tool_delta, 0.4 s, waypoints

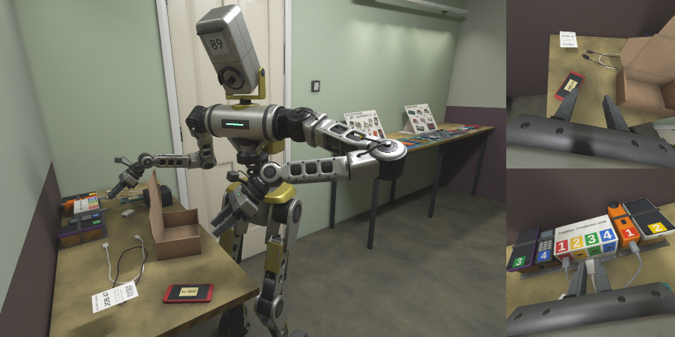R -633 440 1112, -68 62 -39, -50 0 86, 15. L -112 368 673, -75 64 -17, -22 0 98, 46. Base. Camera 523, -1 29 96, 100 3 0

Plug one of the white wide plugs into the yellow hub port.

R490477529502500498485 L500500500 B500500500
